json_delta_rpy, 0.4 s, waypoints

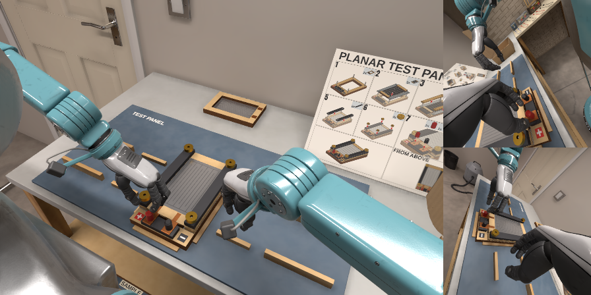R 383 -182 135, 1 0 -100, 64 76 0, 26, tips 15 26 124, 24 67 126, 7 67 125. L 349 19 93, 0 0 -100, -26 97 0, 26, tips 15 -26 125, 24 -67 125, 7 -67 126. Base. Camera 64 -313 614, 66 35 -67, 47 -88 0

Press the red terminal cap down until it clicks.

{"right": {"position": {"x": -0.1, "y": 0.2, "z": 0.1}, "thumb": {"thumb_x": 0.1, "thumb_y": -0.9, "thumb_z": 0.0}, "index": {"index_x": 0.0, "index_y": 0.1, "index_z": 0.0}, "middle": {"middle_x": 0.0, "middle_y": 0.1, "middle_z": 0.0}}, "left": {"position": {"x": 31.6, "y": 94.5, "z": 47.5}, "rotation": {"roll": -0.2, "pitch": -0.1, "yaw": 8.9}, "grip": 0.28, "thumb": {"thumb_x": 0.1, "thumb_y": 0.2, "thumb_z": 0.0}, "index": {"index_x": 0.0, "index_y": -0.2, "index_z": 0.0}, "middle": {"middle_x": 0.0, "middle_y": -0.6, "middle_z": 0.0}}}
